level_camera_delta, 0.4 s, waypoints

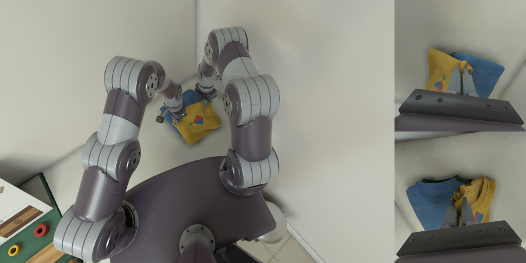R 40 766 522, 0 100 -1, 70 -1 -72, 12. L -94 748 414, 0 100 1, -67 -1 74, 8. Base. Camera 871, 0 90 43, 100 0 0

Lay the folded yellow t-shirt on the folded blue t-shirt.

R450499569501505500494 L448501567501504500499 B500500500
